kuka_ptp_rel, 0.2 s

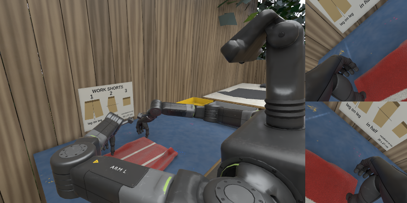R joints 87 24 -74 70 49 -69 48, 696 -128 48, 2 0 -100, 100 0 2, 54, tips 15 12 124, 21 81 125, 4 82 126, -13 82 122, -27 83 109. L joints 95 23 -90 72 56 -64 56, 687 108 47, 2 0 -100, -100 0 -2, 54, tips 15 -12 125, 21 -81 126, 4 -81 125, -13 -82 121, -28 -84 110. Torso joints 198. Base. Camera 15 406 491, 71 -65 -26, -68 -73 -3

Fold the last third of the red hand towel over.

R: PTP_REL {A1 -0.89, A2 -0.09, A3 -0.15, A4 -0.33, A5 -0.63, A6 0.86, A7 0.17}
R: GRIP(54.7)
L: PTP_REL {A1 -0.93, A2 0.11, A3 -0.20, A4 0.08, A5 -0.84, A6 0.68, A7 0.47}
L: GRIP(54.1)
